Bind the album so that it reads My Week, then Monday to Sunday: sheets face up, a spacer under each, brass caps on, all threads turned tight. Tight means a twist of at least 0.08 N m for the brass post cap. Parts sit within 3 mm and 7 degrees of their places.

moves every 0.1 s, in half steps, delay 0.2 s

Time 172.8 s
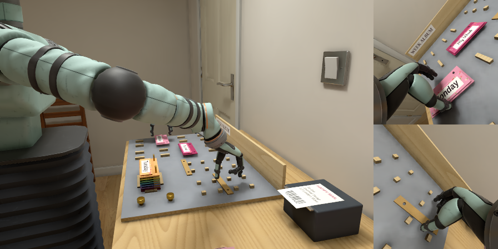C516 R529587419491600499598509518052t512496605i516584606m504538575e471515357 L468584523500600500402500482067t513501604i518421606m504421605e392514565

Rm501499495
hold
Rt500508500i499495501
R496496499499498498500t500513496i499490497m500500499
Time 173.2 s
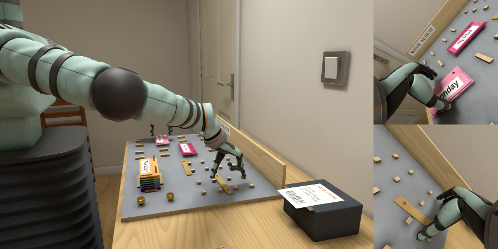C516 R529587419491600499598509518060t512490603i513588604m506536563e471515357 L468584523500600500402500482067t513501604i518421606m504421605e392514565

R494496498t500515490i499488493
R494496498499500498500t500513488i500490489
R494496500499500496500t501511490i501491488
Rt501511495i501490493
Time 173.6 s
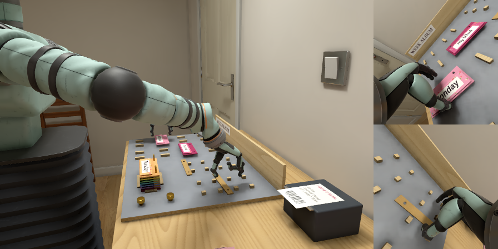C516 R528586419493600498598507519036t513507596i512574599m506537562e470515356 L468584523500600500402500482067t513501604i518421606m504421605e392514565

R496496499501498498500t501509498i501490497
R494496498499498498500t500505499
R494498500499498496500t500502500i500495500
R494502500499498496500i500497500
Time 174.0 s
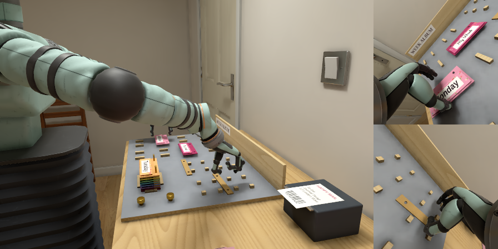C516 R527586419496600497598505520019t514518590i514562592m506537562e470515356 L468584523500600500402500482067t513501604i518421606m504421605e392514565

R492504500499498496500
R492504500497498495500t500501500
R492502500497498495500t500500499i500497499
R491504502500498494500t500503499i501495498m500500498
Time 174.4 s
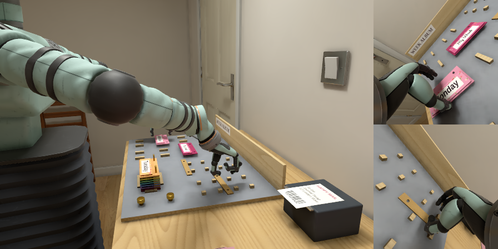C516 R526588420499600495598502521017t514518591i514559592m506537562e470516355 L468584523500600500402500482067t513501604i518421606m504421605e392514565

R492504500500496494500t500501500i500500499m499500500
R492504500499496496500i500502500
R492502500499498496500m500500501
R496500499499500498500i500501501
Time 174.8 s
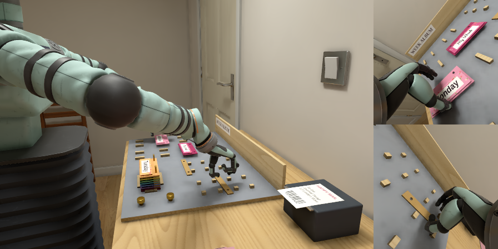C516 R525589420503600495597498524015t514520590i514558591m505536562e469517354 L468584523500600500402500482067t513501604i518421606m504421605e392514565

R498498499
hold
hold
R498510499
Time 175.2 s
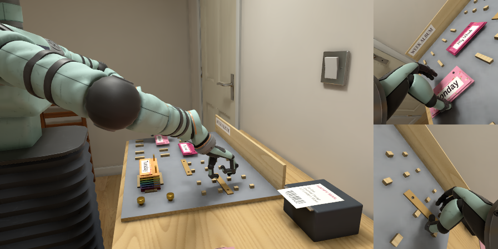C516 R525589420504600494597497524015t514520591i514559592m505537562e469518354 L468584523500600500402500482067t513501604i518421606m504421605e392514565

R498522499
R498524499
R498518499
R499510498
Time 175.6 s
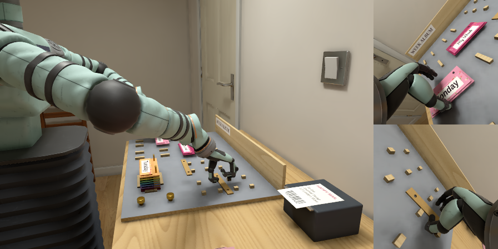C516 R524594420504600494597498524015t514520591i514559592m505537562e468520356 L468584523500600500402500482067t513501604i518421606m504421605e392514565

R498506499
R498502499
hold
hold
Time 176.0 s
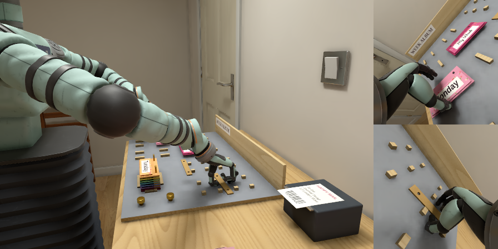C516 R525596420504600494597497524015t514520590i514559591m505537562e468522356 L468584523500600500402500482067t513501604i518421606m504421605e392514565

Rt501505500i500495500
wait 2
Ri501495500
hold
Rt500502500i500495500
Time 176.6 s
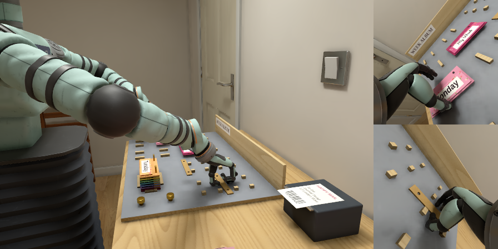C516 R525596420504600494597497524008t514524590i515554591m505537562e468522356 L468584523500600500402500482067t513501604i518421606m504421605e392514565

Rt500499500i500499500
Rt500501499i500498499m500500499
R498490499t500502498m500500497e504490501
R498476499t501504499i501496499e507482498
R496454499m500500497
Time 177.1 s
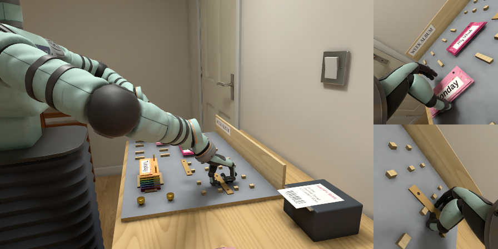C516 R525595420504600494597498524007t514525590i515551591m505537561e468521356 L468584523500600500402500482067t513501604i518421606m504421605e392514565

R494430498t501504499i501495498m500500497
R482418499t501506498i501494497
R459416497502502501500m500500497
R433432495503502503500t500506497
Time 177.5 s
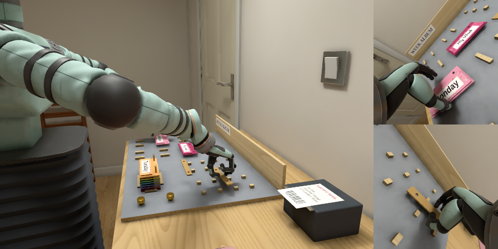C516 R523582420504600495597497524006t515525591i515551592m505537557e469514352 L468584523500600500402500482067t513501604i518421606m504421605e392514565

R410462493503504503500e487476465
R398484491503504503500m500500498e486490471
R394500492505504506500e484504477
R400506492505504506500
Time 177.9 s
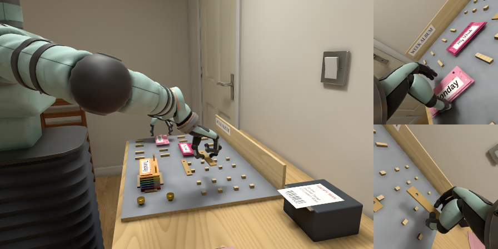C516 R508573419503600497598497521006t515525591i515551592m505537555e466508344 L468584523500600500402500482067t513501604i518421606m504421605e392514565

R412506493503504503500m500501499
R437504496
R471502498 L498498499
R492500500
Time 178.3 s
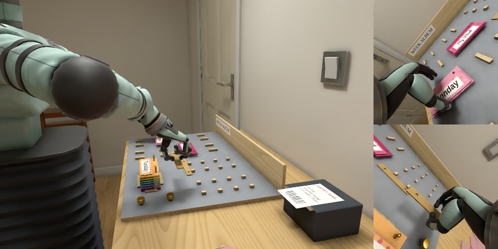C516 R487574417501600500598499519007t515525591i515551592m505537553e463511340 L468584523500600500402500482067t513501604i518421606m504421605e392514565

R498498499499500502500
hold
hold
Rm499498499
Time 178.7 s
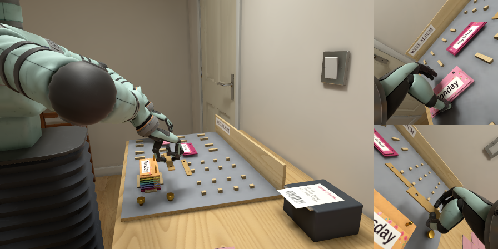C516 R486574417500600500598500519007t515525591i515551592m505538553e463511340 L468585523500600500402500482067t513501604i518421606m504421605e392514565

hold
hold
Rm500498500
hold
Rm500499501
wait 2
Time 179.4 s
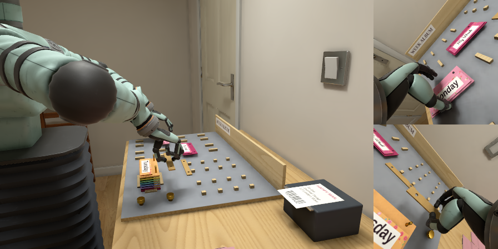C516 R486574417500600500598500519005t515525591i515551592m505534553e463511340 L468584523500600500402500482067t513501604i518421606m504421605e392514565

hold
R478498519502500501500 L498510499
R459498540501502502500 L499522498
R453500547501502502500 L498522499
R456500544501500502500e516526544 L498518501
R465500534501500502500e512518537 L498512499
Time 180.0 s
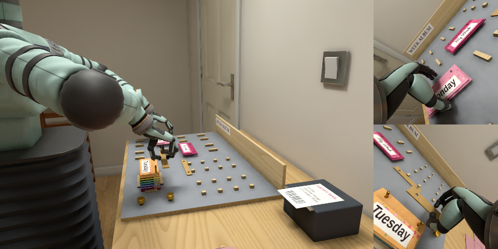C516 R479574424499600501598501518005t515525591i515551592m505534553e465516346 L468588523500600500402500482067t513501604i518421606m504421605e392517564

R475502522e507516525 L499506498
R484504512
R493506504
R496504499 L498496499
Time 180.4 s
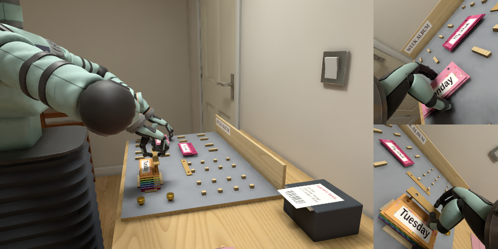C516 R473576430498600501598502518005t515525591i515551592m505534553e467520353 L468591523500600500402500482067t513501604i518421606m504421605e392518563

R498504499
R498504499
R498504499
R498504499
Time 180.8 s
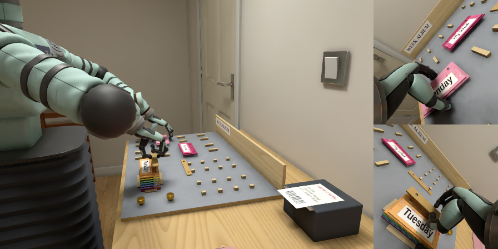C516 R473577430498600501598502518005t515525591i515551592m505534553e467521353 L468591523500600500402500482067t513501604i518421606m504421605e392518563

R499504498502500501500
hold
R498498499
R498498499
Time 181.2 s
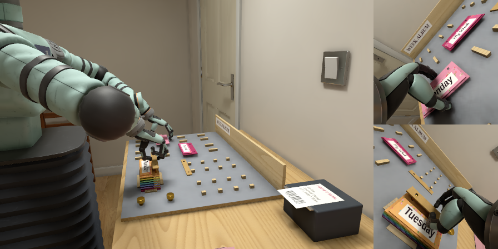C516 R473578430497600502598502518005t515525591i515551592m505534553e466522352 L468591523500600500402500482067t513501604i518421606m504421605e392518563

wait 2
R498496499499500498500
R499494498
R499496498
R498500499500502500500
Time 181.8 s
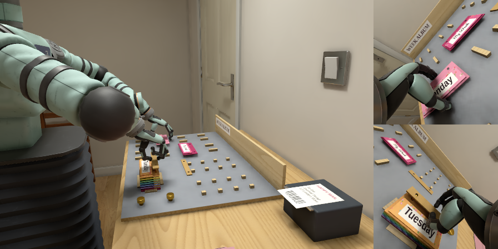C516 R473578430498600501598501518005t515525591i515551592m505534553e466522353 L468591523500600500402500482067t513501604i518421606m504421605e392518563

R496502499
R496502499
R498500499
hold
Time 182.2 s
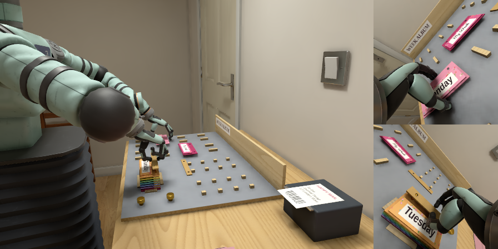C516 R473579430498600501599501517005t515525591i515551592m505534553e466523353 L468591523500600500402500482067t513501604i518421606m504421605e392518563

hold
R498510499
R498520499
R499514498
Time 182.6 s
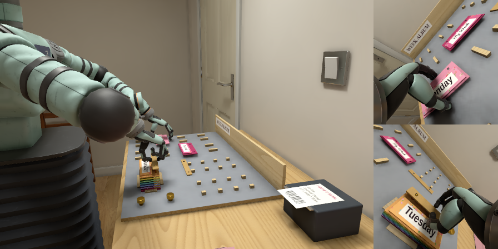C516 R473580430498600501599502517005t515525591i515551592m505534553e466523353 L468591523500600500402500482067t513501604i518421606m504421605e392518563

hold
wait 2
Rt500503499i500497499 Lt500493500i500504500m500505500
Rt499500500i500499500
Rt500499500i500501500 Lt500494500i500504500m500505500
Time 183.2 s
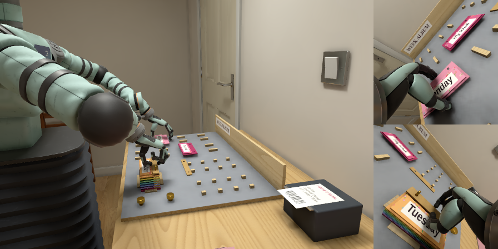C516 R473582430498600501599501517005t515525591i515551592m505534553e465525353 L468591523500600500402500482067t513501604i518421606m504421605e392518563

Rt500498500i500502500 Lt500494500i500504500m500505500
Rt500497500i500503500 Lt500498500i500504500m500505500
Rt500494500i499507500m500501504 Lt500499500i500504500m500499500
Rt500497500m501501506 Lt500495500i500501500m500501500
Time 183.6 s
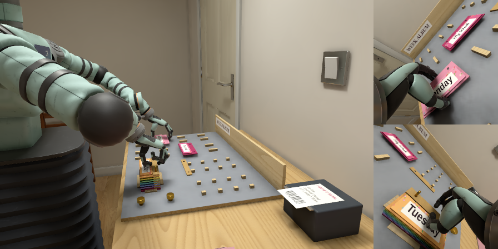C516 R473582430498600501599501517007t514523591i515552592m505534553e465525353 L468591523500600500402500482055t513494604i518426605m504427605e392518563

Rm501501506 Lt500493500i500501500
Rm500501505 Lm500502500
Li500503500
R503486497m500501502 L499490496m500503500
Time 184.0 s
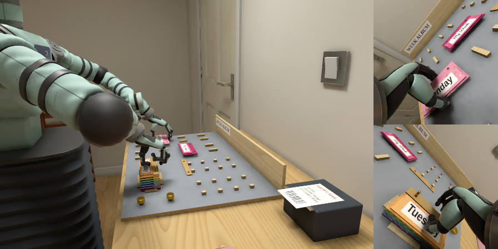C516 R473582430498600501599501517014t514520591i514558592m505535559e465525353 L468591523500600500402500482055t513494604i518426605m504426605e392518563

R509466492 L500476492
R526458476499500498500 L501466473
R549462454497498497500 L505466445
R563472439497498497500e490438447 L510468422e546510476
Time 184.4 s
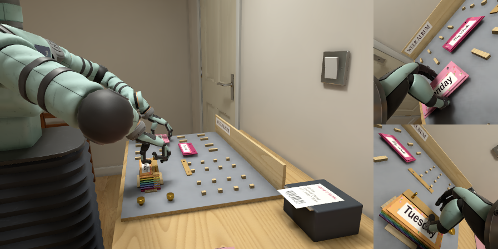C516 R476577427499600501599501517015t514520591i514558592m505536562e466520350 L469587521500600500402500482055t513494604i518426605m504426605e393517563

R571482433495500496500 L515468406e560514465
R576486430495500496500 L515472398e565522454
R576486430497500497500 L513474396e566524446
R571486435495500496500 L513472398e565522440
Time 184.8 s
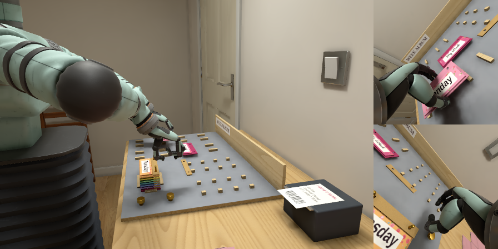C516 R490573415501600498598500518015t514520591i514558592m505536562e462508338 L471581504500600500402500481055t513494604i518426605m504426605e405520556

R562488443495498494500 L512474399e565520433
R543492460 L512474399e562516428
R518494482 L512474399e560510422
L513474398
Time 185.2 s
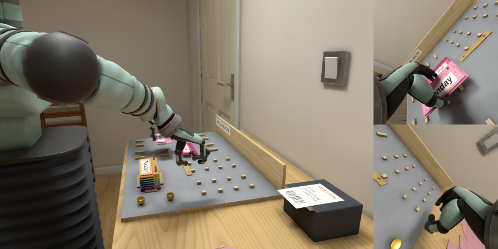C516 R506571401504600495598498519015t514520591i514558592m505536562e459501332 L475576478500600500402500481055t513494604i518426605m504426605e420525541

L512474399
L512484408
L510500424
L504506449
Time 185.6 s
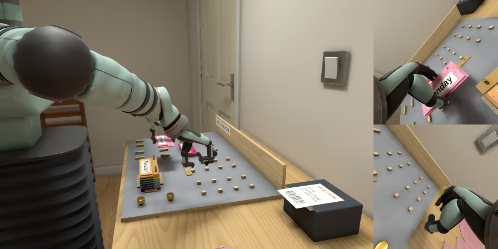C516 R507571400504600495598497519015t514520591i514558592m505536562e458501332 L478571458500600500402500481055t513494604i518426605m504426605e431526522

L500502479
hold
hold
hold
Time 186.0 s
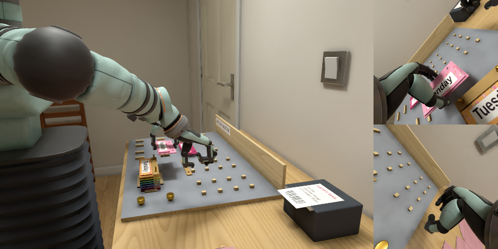C516 R507571400504600495598497519015t514520591i514558592m505536562e458501332 L480573449500600500402500481055t513494604i518426605m504426605e432528516

hold
L498496501
L497496503
hold
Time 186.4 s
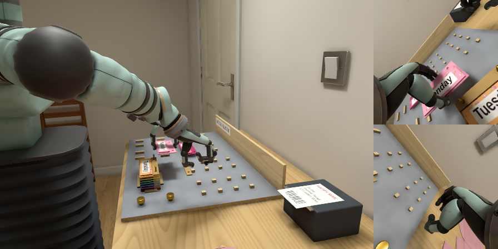C516 R506571400504600495598497519015t514520591i514558592m505536562e458501332 L479573449500600500402500482055t513494604i518426605m504426605e432528516

hold
hold
L479498473502500501500e507500477
L460498443e509506453
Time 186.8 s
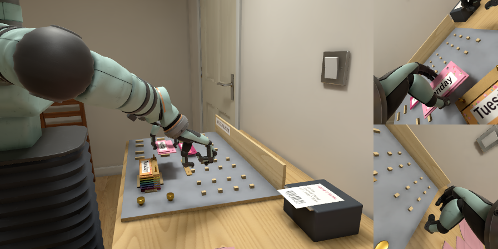C516 R506571400504600495598497519015t514520591i514558592m505536562e458501332 L479573449500600500402500481055t513494604i518426605m504426605e432528516

L455498433502502501500e508510442
L456498435
L466500451502502501500
L475502470
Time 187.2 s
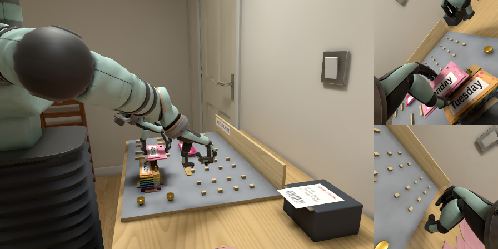C516 R506571400504600495598497519015t514520591i514558592m505536562e458501332 L471573436500600502402500482055t513494604i518426605m504426605e434529505

L484504485
L492504493
L496504499
L498504499
